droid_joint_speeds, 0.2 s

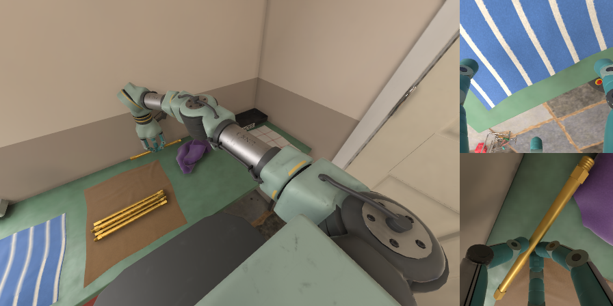R joints 91 0 -100 31 -113 99 1, 679 -67 798, 7 0 -100, -100 1 -7, 6, tips 0 -19 147, 6 4 147, -7 4 146. L joints 37 83 -36 120 -132 115 -94, 347 446 790, 0 0 -100, 0 -100 0, 142, tips 0 82 147, 71 -41 147, -71 -41 147. Torso joints 224. Base. Head -35 45. Camera 92 -44 1262, 58 -41 -71, -57 -82 0

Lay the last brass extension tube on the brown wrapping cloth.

[0.01, 0.04, 0.00, 0.08, -0.01, -0.01, 0.04, 1.00, 0.000, 0.000, 0.000, 0.000, 0.000, 0.000, 0.000, 0.000, 0.000, 0.00, 0.00, 0.00, 0.00, 0.00, 0.00, 0.00, 0.00, 0.000, 0.000, 0.000, 0.000, 0.000, 0.000, 0.000, 0.000, 0.000, 0.000, 0.000, 0.000, 0.00, 0.00, 0.00]
